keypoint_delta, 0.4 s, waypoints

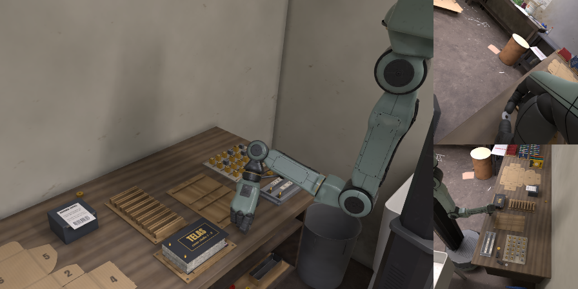R 130 875 1018, 0 100 1, -40 1 -92, 4, tips 22 39 128, 24 72 130, 8 52 78, -13 50 70. Base. Camera 899, 2 48 88, 100 -3 0

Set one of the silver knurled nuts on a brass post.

R430469441495500497507500503t500507497i501492497m500501499r500502498 B500500500
